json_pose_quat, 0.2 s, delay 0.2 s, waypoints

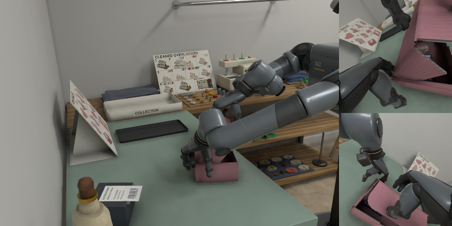R 570 58 174, 10 -2 -99, 97 -20 10, 53, tips 17 11 123, 27 81 124, 6 81 124, -13 40 67. L 678 122 59, -9 2 -100, -48 88 6, 70, tips 16 -3 124, 28 -90 125, 6 -90 125, -13 -40 66. Base. Camera 918 987 581, -16 -93 -33, -98 19 -5
{"right": {"position": [0.570, 0.058, 0.174], "rotation": [0.039, 0.775, 0.630, 0.032], "gripper": 0.053, "thumb": [0.017, 0.011, 0.123], "index": [0.027, 0.081, 0.124], "middle": [0.006, 0.081, 0.124], "ring": [-0.013, 0.040, 0.067]}, "left": {"position": [0.678, 0.122, 0.059], "rotation": [0.042, 0.247, -0.968, -0.022], "gripper": 0.070, "thumb": [0.016, -0.003, 0.124], "index": [0.028, -0.090, 0.125], "middle": [0.006, -0.090, 0.125], "ring": [-0.013, -0.040, 0.066]}, "base": [0.000, 0.000, 0.000]}

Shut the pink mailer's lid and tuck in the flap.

{"right": {"position": [0.583, 0.055, 0.144], "rotation": [0.084, 0.772, 0.627, 0.068], "gripper": 0.051, "thumb": [0.017, 0.014, 0.123], "ring": [-0.013, 0.040, 0.066]}, "left": {"position": [0.678, 0.122, 0.058], "rotation": [0.043, 0.242, -0.969, -0.022], "gripper": 0.069, "thumb": [0.017, -0.004, 0.124], "index": [0.028, -0.090, 0.124], "ring": [-0.013, -0.041, 0.066]}, "base": [0.000, 0.000, -0.001]}
